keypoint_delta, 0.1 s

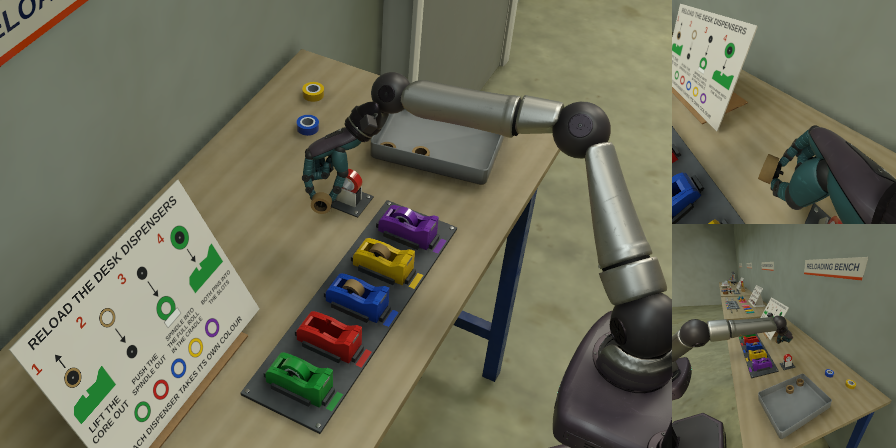R -23 1325 1375, -7 90 -43, -99 0 17, 10, tips 15 29 124, 15 64 125, 7 44 65, -10 42 58, -22 41 53. Base. Camera 1440, 0 72 70, 100 0 0

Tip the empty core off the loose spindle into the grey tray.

R535452530484502504505502503t501504499i501496499m500500502r500499502l501500501
